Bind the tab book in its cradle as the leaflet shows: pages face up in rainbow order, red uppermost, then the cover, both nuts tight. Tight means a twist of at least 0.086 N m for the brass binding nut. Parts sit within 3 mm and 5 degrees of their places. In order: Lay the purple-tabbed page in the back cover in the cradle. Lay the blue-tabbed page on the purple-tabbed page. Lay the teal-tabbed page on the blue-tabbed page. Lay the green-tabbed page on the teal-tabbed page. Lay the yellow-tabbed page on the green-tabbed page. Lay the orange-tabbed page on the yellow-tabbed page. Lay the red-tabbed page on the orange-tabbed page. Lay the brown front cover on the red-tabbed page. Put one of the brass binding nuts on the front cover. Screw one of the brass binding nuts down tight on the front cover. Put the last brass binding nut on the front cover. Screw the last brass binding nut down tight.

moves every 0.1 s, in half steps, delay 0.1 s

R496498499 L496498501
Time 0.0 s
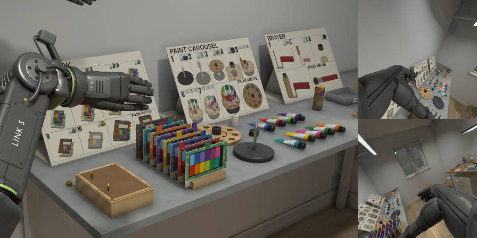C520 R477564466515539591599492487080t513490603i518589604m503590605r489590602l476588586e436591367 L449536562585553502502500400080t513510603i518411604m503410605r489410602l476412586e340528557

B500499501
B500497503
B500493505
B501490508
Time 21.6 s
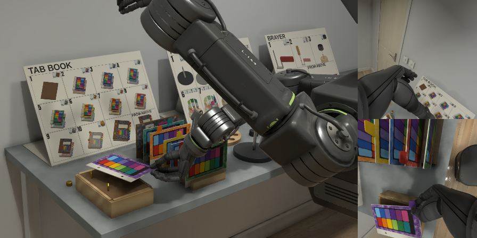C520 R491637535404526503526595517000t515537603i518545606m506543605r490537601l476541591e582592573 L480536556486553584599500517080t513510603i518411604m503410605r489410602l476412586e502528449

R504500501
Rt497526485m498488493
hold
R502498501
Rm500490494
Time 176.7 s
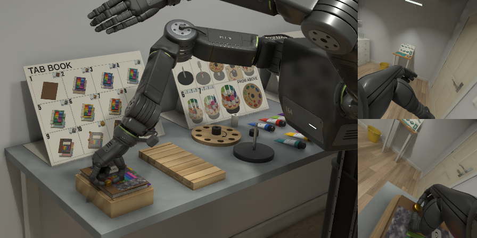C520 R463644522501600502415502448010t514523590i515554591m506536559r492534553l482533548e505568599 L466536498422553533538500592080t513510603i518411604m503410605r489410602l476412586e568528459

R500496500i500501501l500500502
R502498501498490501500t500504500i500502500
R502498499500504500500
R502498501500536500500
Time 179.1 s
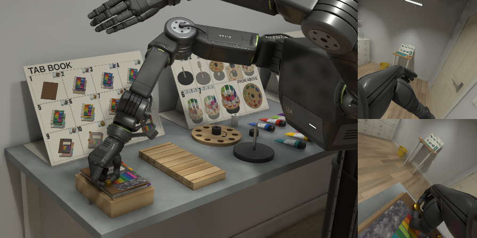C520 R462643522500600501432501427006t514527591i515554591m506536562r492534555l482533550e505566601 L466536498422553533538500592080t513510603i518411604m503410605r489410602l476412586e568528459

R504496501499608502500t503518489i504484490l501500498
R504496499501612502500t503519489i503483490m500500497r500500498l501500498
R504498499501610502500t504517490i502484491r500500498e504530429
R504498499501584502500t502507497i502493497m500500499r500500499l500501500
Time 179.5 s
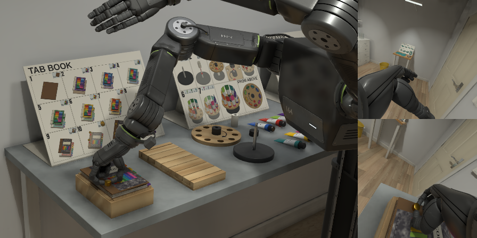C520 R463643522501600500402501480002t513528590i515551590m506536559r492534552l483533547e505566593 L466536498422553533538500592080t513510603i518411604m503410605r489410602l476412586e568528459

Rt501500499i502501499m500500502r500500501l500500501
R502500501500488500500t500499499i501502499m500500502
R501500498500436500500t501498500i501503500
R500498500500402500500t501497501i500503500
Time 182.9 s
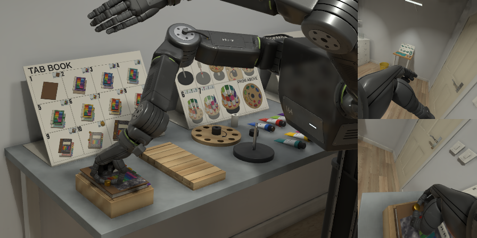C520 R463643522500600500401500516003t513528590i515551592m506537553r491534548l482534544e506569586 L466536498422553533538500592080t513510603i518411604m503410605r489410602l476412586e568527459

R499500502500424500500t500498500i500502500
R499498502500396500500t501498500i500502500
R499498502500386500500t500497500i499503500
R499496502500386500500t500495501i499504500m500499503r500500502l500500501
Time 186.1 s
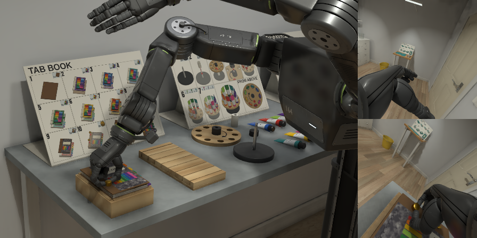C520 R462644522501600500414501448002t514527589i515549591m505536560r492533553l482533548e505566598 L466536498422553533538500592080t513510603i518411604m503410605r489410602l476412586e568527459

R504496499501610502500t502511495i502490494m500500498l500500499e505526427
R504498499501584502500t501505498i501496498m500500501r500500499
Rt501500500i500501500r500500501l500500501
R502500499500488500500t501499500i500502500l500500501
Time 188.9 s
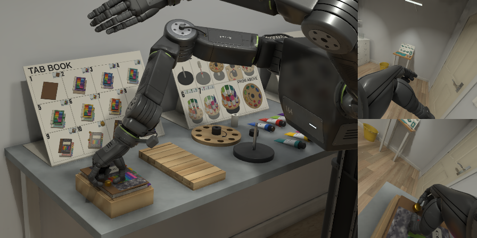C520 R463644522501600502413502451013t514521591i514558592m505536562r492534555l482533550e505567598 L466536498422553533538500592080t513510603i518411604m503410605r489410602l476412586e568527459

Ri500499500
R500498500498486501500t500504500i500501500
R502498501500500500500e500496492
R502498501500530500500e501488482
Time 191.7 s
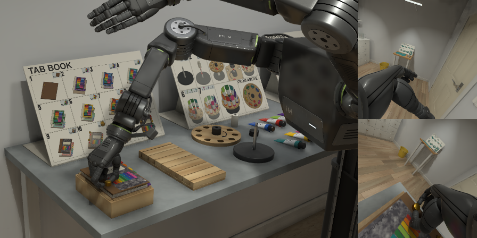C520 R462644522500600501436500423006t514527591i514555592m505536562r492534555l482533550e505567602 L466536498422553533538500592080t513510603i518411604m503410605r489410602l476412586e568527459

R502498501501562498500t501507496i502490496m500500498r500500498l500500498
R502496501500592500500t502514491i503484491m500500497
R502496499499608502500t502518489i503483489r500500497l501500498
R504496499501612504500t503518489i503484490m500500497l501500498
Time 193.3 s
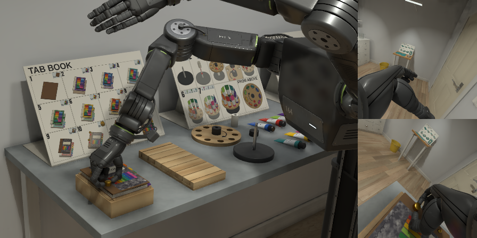C520 R463644522501600501430501429007t514525590i515554591m505536561r492533554l482533549e505568602 L466536498422553533538500592080t513510603i518411604m503410605r489410602l476412586e568527459

Rt500497500i500501500
R502498499500522500500t501504497i501494497m500501499r500500499l500500499
R502498501500560500500t502512493i503488493m500500497r500500498l500500498
R502496501500590500500t503517490i504483490
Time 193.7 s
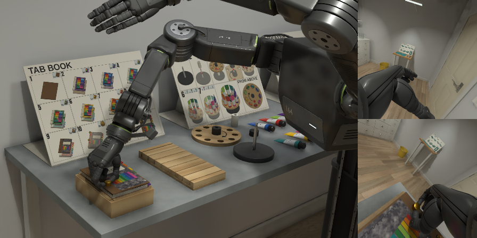C520 R462644522500600501434501425004t514527590i515552591m505536562r491533555l482533550e505568602 L466536498422553533538500592080t513510603i518411604m503410605r489410602l476412586e568527459

R504496501499606502500t503518489i503483489m500500497r500500498l501500498
R504496499499610502500m500500497r500500498l501501498
R504498501501612502500t503520488i504482488r500500498
R502498499501594502500t502511495i502490495m500500499r500500499l500500499
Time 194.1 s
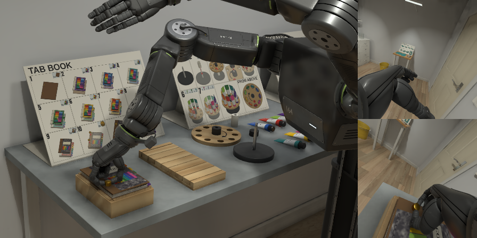C520 R463644522501600500403501474003t514528590i515551591m505536558r491533552l482533547e505567595 L466536498422553533538500592080t513510603i518411604m503410605r489410602l476412586e568527459

R502500499501560502500t501500500i499500500m500500502r500500501l500499501
R502500501501508502500t501499500i500501500
R500500500500450500500t501498500i499502500
R499498502500410500500t501498499i500503499
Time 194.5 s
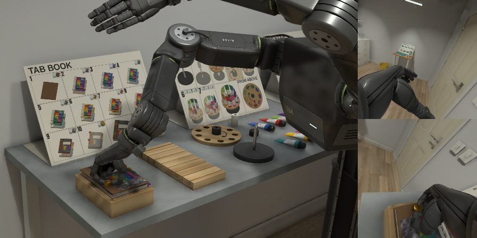C520 R463644522500600500401500514004t513527591i515551592m506536559r492533552l482533547e506569586 L466536498422553533538500592080t513510603i518411604m503410605r489410602l476412586e568528459

R499498502500390500500t501497500i500503499e494490569
R499496502500384500500t500497501i500503500
R500496500498386499500t500498500r500500501l500500501
R498496499498406501500t500505500i500496501m500500503r500500503l500500503
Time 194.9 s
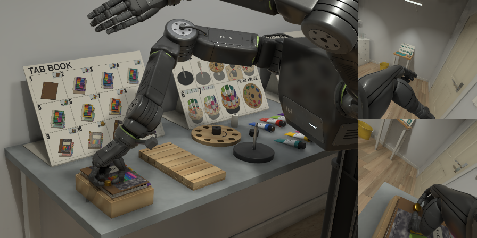C520 R463644522501600501411501455009t514523591i515554591m506536559r492533553l482533547e505567597 L466536498422553533538500592080t513510603i518411604m503410605r489410602l476412586e568527459

R498498501495444503500
R500498500498478501500t500504500i500495500
Rt500501500i500500499
R504498501501520498500t501504497i502493496m500500499r500501499l500500499
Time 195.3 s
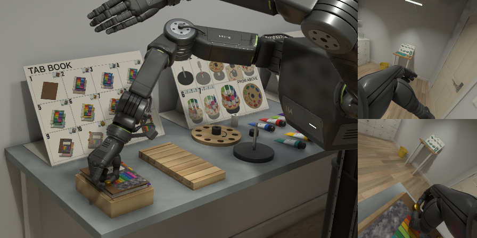C520 R462644522500600500436500423004t514527591i515552592m506536562r492533555l482533550e505568602 L466536498422553533538500592080t513510603i518411604m503410605r489410602l476412586e568527459

R501498502501556498500t502513492i503486491m500500498r500500498l501500498
R501496502500588500500t503519488i504480487m500500497r500500497
R502496501499604502500m500500497l501501498
R504496499499610502500t503519489m500500497r500500498l501500498
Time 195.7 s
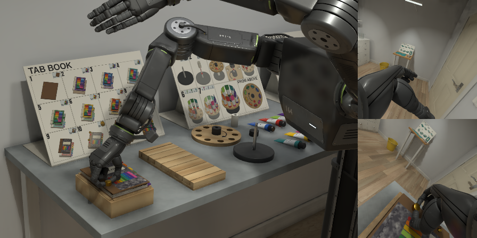C520 R462644522502600501418502443003t514527590i516550591m506536560r492533554l482533549e505566599 L466536498422553533538500592080t513510603i518411604m503410605r489410602l476412586e568527459

R504498499501612502500t503520488m500500497r500500498e504524429
R504500499501596502500t502512494i502489494m500500499r500500499l500500499
R504500499501564502500t500501499i500499499m500500502r500500501l500500501
R504500499499514502500t501499500i500501500m500500502
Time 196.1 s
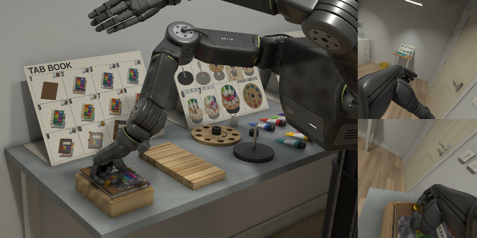C520 R463644522501600500400501505003t513527590i516550592m506536557r492533552l483533547e505569589 L467536498422553533538500592080t513510603i518411604m503410605r489410602l476412586e568527459

R502500501500456500500t501498500i499502500
R502498501500412500500t501498500i500502499
R501498502500390500500t501497501i500503500
R499496502500384500500t500496500i500504500
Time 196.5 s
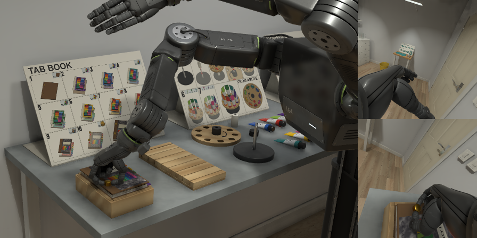C520 R463644522500600500400500491006t514525590i515552591m506536559r492533553l482533548e505569592 L466536498422553533539500592080t513510603i518411604m503410605r489410602l476412586e568527459

R499496502500382500500t500499500
R498496499498402501500t500506499i499500500m500500504r500500503l500500502
R498498499495442503500t500505500i499500500
Rt500504500
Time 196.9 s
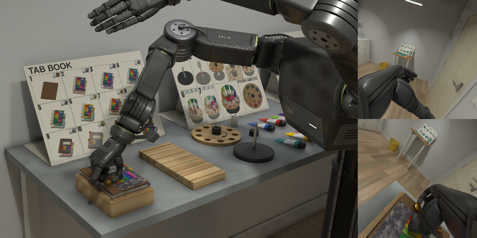C520 R463644522501600502429502430009t514524591i515555591m506536560r492533554l482533548e505569602 L466536498422553533538500592080t513510603i518411604m503410605r489410602l476412586e568527459

R502500501498496499500t501502500
R502498501501518498500
R502498501501556498500t500499500
R502496501500588500500t500504497i501493497m500500499r500500499l500500499
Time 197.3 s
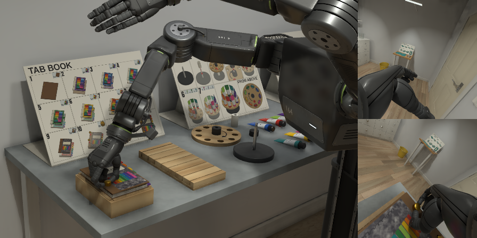C520 R462644522500600500434500425005t515528591i514555591m506536563r492533556l482533550e505569603 L466536498422553533538500592080t513510603i518411604m503410605r489410602l476412586e568527459

R502496499499606502500t502512493i503486493m500500497r500500497l500500498
R502496499501610502500t503518489i504481489
R504498499501612502500t503518489i503485491m500500497l501500498
R504498499501594502500t504520488i503484490m500500497r500500498l501501498
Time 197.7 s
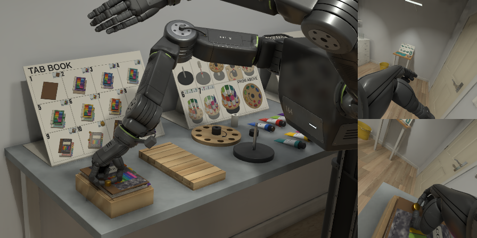C520 R463644522501600500404501473003t514528590i516551590m506536560r492533554l482533548e505568595 L466536498422553533538500592080t513510603i518411604m503410605r489410602l476412586e568527459

R502498499501560502500i503484490r500500498
Rm500500497r500500498l500500498
Rt505520487r500500498l500500498
hold
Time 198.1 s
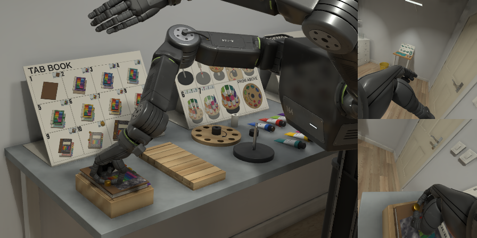C520 R463644522500600500401500515002t512528590i515551591m506536557r492533551l483534546e506570587 L467536498422553533538500592080t513510603i518411604m503410605r489410602l476412586e568528459

Rm500500498r500500498l500500498
R500500500500500500500
hold
Rm500501498r500501499l500501499
hold
Rt504514492i502488493m500500499
R501500498500504500500t501503499i500497499m500499501r500499500l500499500
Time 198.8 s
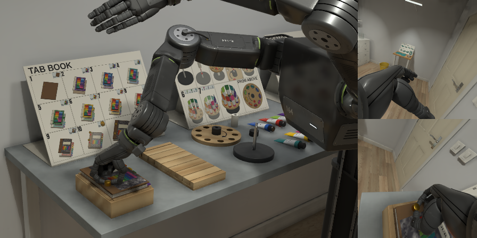C520 R463644522500600500401500516003t513528590i516551591m506537553r492534548l482534543e506570586 L466536498422553533538500592080t513510603i518411604m503410605r489410602l476412586e568528459

R499502498500494500500t500499500i500501500
R498500499500456500500t500498500i500502500r500499501
R498498499500418500500t500498500i500503500
R499496502500394500500t501498500i500503500
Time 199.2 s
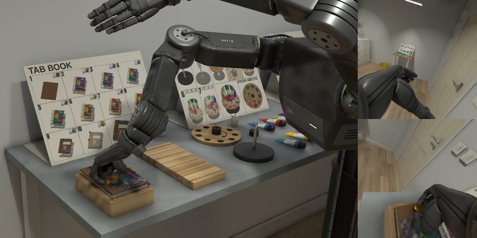C520 R463644522500600500400500508005t512526591i515552591m506536554r492533549l482533543e505570588 L466536498422553533538500592080t513510603i518411604m503410605r489410602l476412586e568528459

R499496502500386500500t501496500i500504500m500500502r500500501l500500501
R500498500500382500500t502495500m500500505r500500502l500500502
R498496499498394501500t502505500i500496501m500500508r499501506l501500507
R498496499495432503500t502505500i500496501
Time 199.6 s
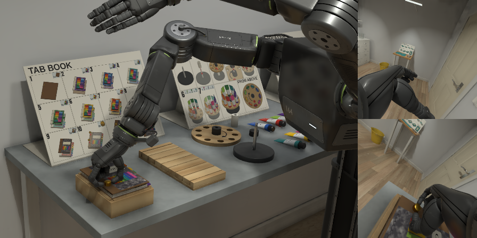C520 R463644522501600502417502444011t513522591i515556591m506536556r492533550l482533544e505569600 L466536498422553533538500592080t513510603i518411604m503410605r489410602l476412586e568527459

R500498500496470501500t501504500i499500501
R502500501498494499500t500498499i500499499l500500501
R502498501500514500500t500504497i501493496m500500499r500500499l500500499
R502498501500548500500t502512493i503485492m500500497r500500497l500500498
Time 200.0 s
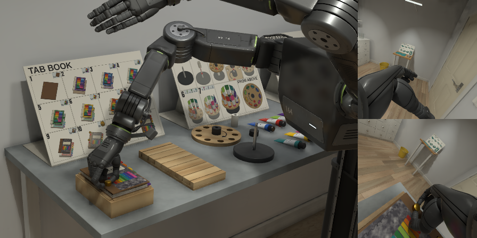C520 R462644522500600500437500423007t514526591i515554592m506536562r491534555l482533550e505570603 L466536498422553533538500592080t513510603i518411604m503410605r489410602l476412586e568527459

R502496501500582500500t502519490i504480488
R504496501500602500500t503518490m500500497l501500498e502490447
R504496501499610502500t503519489i503482489m500500497r500500498l501500498
R504498501501612502500t504520488r500500498
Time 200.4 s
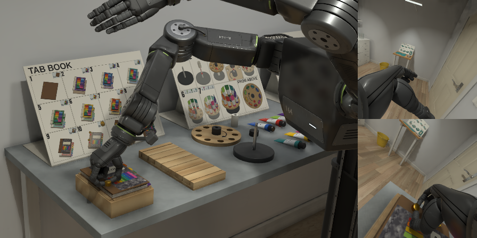C520 R462644522501600500411501454003t513527590i516550591m506536559r491534553l482533548e505568598 L466536498422553533538500592080t513510603i518411604m503410605r489410602l476412586e568527459

R504500499501602502500t502514493i502488493m500500499l500500499
R504502499502570501500t501504498i500497498m500500501r500500501l500500501
R502502499502524501500t501499499i500501499m500500502
R500502500500466500500t501498500i499502500
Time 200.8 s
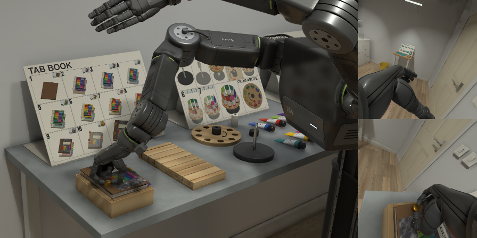C520 R463643522500600500401500512003t512527590i516549591m506536557r491534551l482533547e506569587 L467536498422553533538500592080t513510603i518411604m503410605r489410602l476412586e568527459

R500498500500420500500t501497500i499503500
R501496502500394500500t501497501i500503500
R501496502500386500500t501497501i500503499e497492567
R500498500498384499500t501498500i500504500m500500501r500500501l500500501
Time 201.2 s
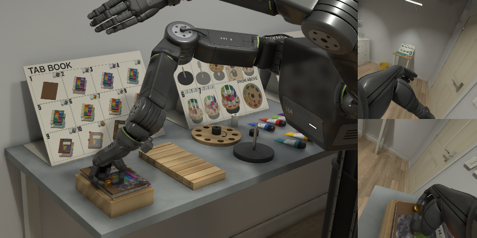C520 R463644522501600501403501477007t513524590i515552591m506536559r491534552l482533548e505568594 L466536498422553533538500592080t513510603i518411604m503410605r489410602l476412586e568527459

R498496499498396501500t502504500i500497501m499500503r500500503l500500502
R498496499495432503500
R500498500
Rt500503500i499501500l500500501
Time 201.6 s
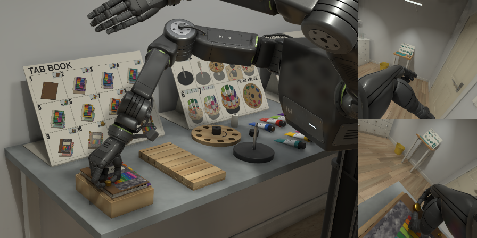C520 R462644522500600501434501425006t514525591i515552592m505536561r492534555l482533549e505568602 L466536498422553533538500592080t513510603i518411604m503410605r489410602l476412586e568528459

R502498501500510500500t500499499i500499499
R502498501501544498500t501507496i502490495m500500499r500500499l500500499
R502498501501580498500t502515491i504483490m501500497r500500497l501500498
R502496501500602500500t503519489i504481487
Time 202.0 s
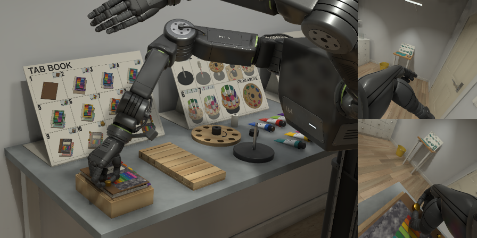C520 R462644522500600501430501429004t515527590i515551591m505536562r491534555l482533550e505568602 L466536498422553533538500592080t513510603i518411604m503410605r489410602l476412586e568527459

R504496499499610502500i504483488m500500497l501500498
R504496499501612504500t503520489i504482489m500500497r500500498l500500498
R505498497501604502500t502515492i503487492m500500498
R503498497501574502500t500504498i501496498m500500501r500500501l500500501
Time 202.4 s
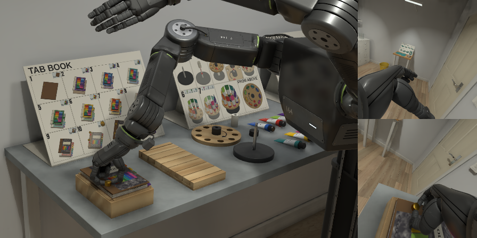C520 R463644523501600500401501485002t515527590i515548591m505536558r492534552l482533547e505567593 L467536498422553533538500592080t513510603i518411604m503410605r489410602l476412586e568527459

R501500496502530501500t500499499i500501499
R501500498502472501500t501499499i500502499m500500502r500500501e499492512
R500498500500424500500t501498500i500502499
R500496500500394500500t501497501i500502500
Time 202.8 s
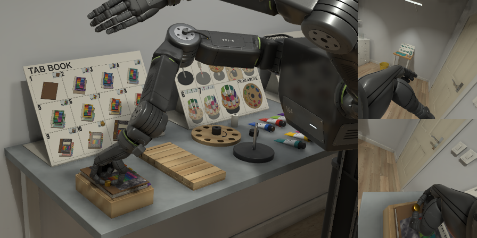C520 R463644522501600500400500510004t514526590i515550591m505536559r492534553l482533548e506568587 L466536498422553533538500592080t513510603i518411604m503410605r489410602l476412586e568527459

R500496500500384500500t500496501i499503500
R499496502498384501500t500497500i499503500
R498496501498392501500t500503500i500501501m500500503r500500503l500500502
R498498499496428501500t500505500
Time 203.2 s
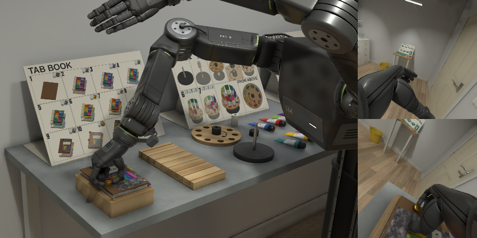C520 R463644522501600502416502446010t515522591i515553591m506536559r492533553l482533548e505567599 L466536498422553533538500592080t513510603i518411604m503410605r489410602l476412586e568527459

Ri500500501
R502500501498492501500t500504500i500501500
R502498501500508500500
R502498501500540500500t500499500i500499500
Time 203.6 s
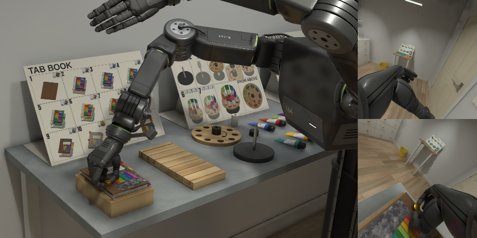C520 R462644522500600500437500423005t515526591i515553592m506536562r492533556l482533550e505568602 L466536498422553533538500592080t513510603i518411604m503410605r489410602l476412586e568527459

R502496501500576500500t500503498i501494498r500500499l500500499
R502496501500600500500t501510494i502487494m500500498r500500498l500500498
R504498499499610502500t503518489i504482489m500500497r500500497e505496435
R504498499501612502500t503520488i503483489l501500498
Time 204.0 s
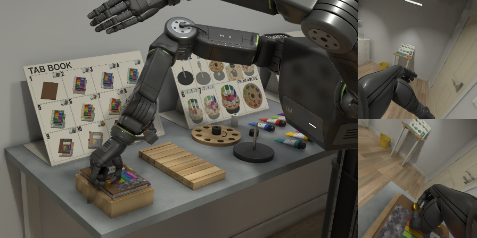C520 R462644522501600500413501451003t514527590i515550591m506536562r492533555l482533549e505566598 L466536498422553533538500592080t513510603i518411604m503410605r489410602l476412586e568527459

R505498497501606502500t503515491i503487492e506526429
R505500497501576502500t501506498i501496498m500500501r500500501l500500501
R502502499502536501500t501499500i500501500
R502500499500476500500t502498500i500502500
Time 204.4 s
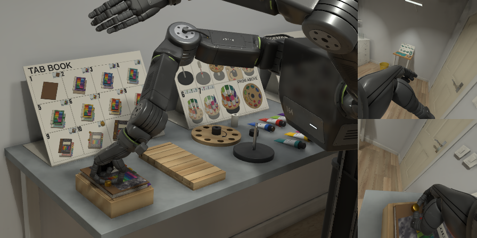C520 R463644522500600500401500511002t512527590i515549591m506536559r492533553l482533548e506569587 L467536498422553533538500592080t513510603i518411604m503410605r489410602l476412586e568528460

R501500498500428500500t502498500i500503500m500500501
R500496500500396500500t501497501i499503500
R499496502500386500500t500497500i499504499
R499496502500384500500t500497500i499503500
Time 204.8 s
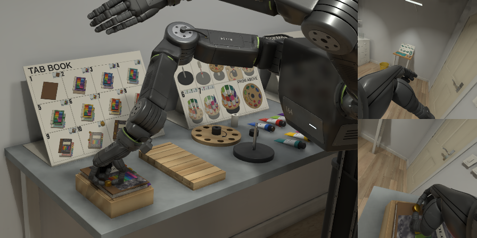C520 R463644522501600500402501481007t513524591i515552591m506536561r492533554l482533549e505568593 L466536498422553533538500592080t513510603i518411604m503410605r489410602l476412586e568528459

R500496500498390501500t502502500i500498501m500501502r500500501l500500501
R498496499496424501500t502505500
R500498500i500496501
R502500501498490501500t500504500i500501500
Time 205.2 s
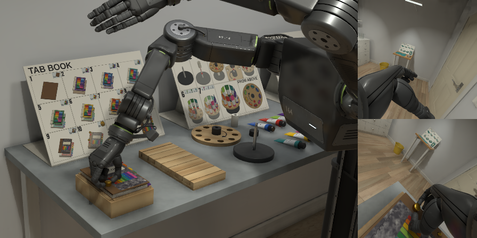C520 R463644522501600502430502429009t514523591i515553592m506536562r492533555l482533549e505569602 L466536498422553533538500592080t513510603i518411604m503410605r489410602l476412586e568528459

R502500501500506500500
R502498501500536500500t500500498i501496498
R502498501500572500500t501508495i502487494m500500498r500501498l501500499
R502496501500598500500t502516490i504481489m500500497r500500497l501500498
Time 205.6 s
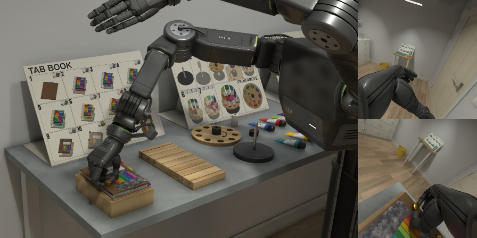C520 R462644522500600501431501427005t514527591i515552592m506537563r492533555l482533550e505569602 L466536498422553533538500592080t513510603i518411604m503410605r489410602l476412586e568528459

R504496499499610502500t503518489i504482488
R505496497499612502500t503520488i504482488m500500497r500500498l500500498e505502425
R505498497501608502500m500500497r500500498l500500498
R503498497501578502500r500500498
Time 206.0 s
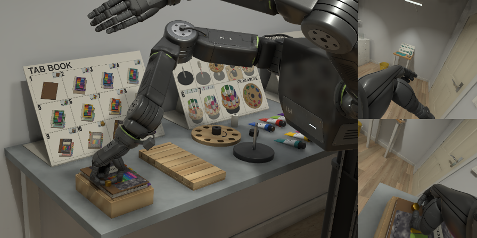C520 R463644523501600500402501481002t514527590i515548591m506537559r492534552l482533548e505568594 L466536498422553533538500592080t513510603i518411604m503410605r489410602l476412586e568528460

Rt504521487m500500497r500500498l501501498
hold
Rm500500498r500500498l500500498
Rt506516490i504483489m500500498r500501498l500500498
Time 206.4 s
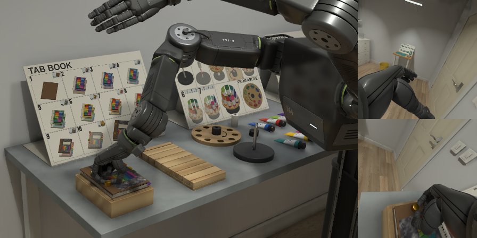C520 R462644523500600500401500515000t511534588i516544589m506537556r492534550l483534545e506569586 L466536498422553533539500592080t513510603i518411604m503410605r489410602l476412586e568528460

Rt506515491m500500498
R505498497500500500500
Rt506516489i504483488m500501499r500501499l500501499
Rt507517488i504482486
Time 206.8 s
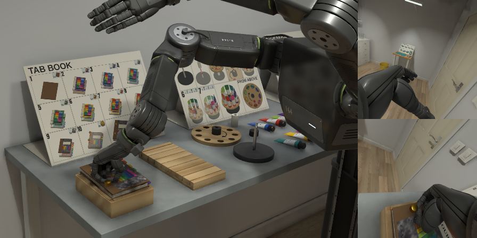C520 R462644523500600500401500516000t511536588i516542590m506537554r492534548l482534544e506569586 L466536499422553533539500592080t513510603i518411604m503410605r489410602l476412586e568528459

Rt507518488
Ri504482485r499501499
Rt508517488
Rt508516488i504483486
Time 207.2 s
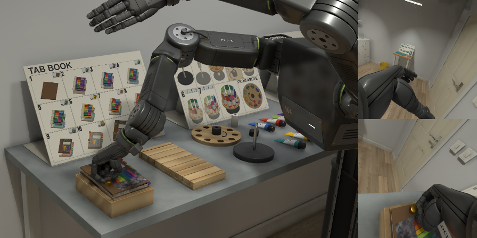C520 R461644524500600499401500516000t510540588i517539589m506538553r492535547l482535543e506569587 L466536498422553533538500592080t513510603i518411604m503410605r489410602l476412586e568528459

Ri505484486
Rt507510491i504489490m500499501r500500501l500500501
Rt503495498i501503498m499501503r500499503
Rt501481503i499518502m499499507r500498507l500499504
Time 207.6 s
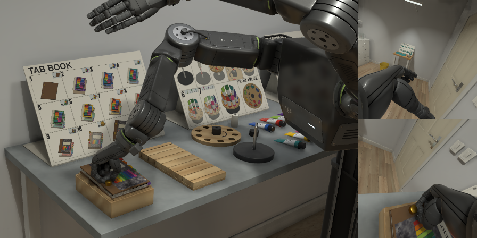C520 R461644524500600499401500516000t510542587i517539590m506538553r491536547l482535543e506568587 L466536498422553533538500592080t513510603i518411604m503410605r489410602l476412586e568527459

Rt500478503i499521503m500499505r500499505l501498506
Rt503482503i498521503m500500505
Rt503489501i498509501m500500504r500500502
Rt503497500i499501500
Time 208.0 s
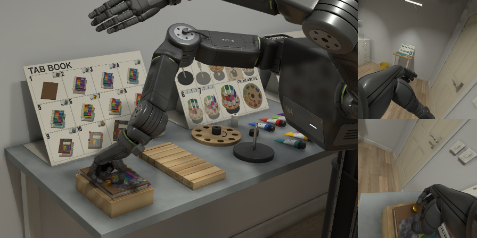C520 R463644522500600499401500515013t510522590i516559592m505537559r491534553l482533549e506569586 L467536498422553533538500592080t513510603i518411604m503410605r489410602l476412586e568528459

Rt502500500i500497500r500500502l500500501
Ri500497500
Rt501501500i500497499r500500501
hold
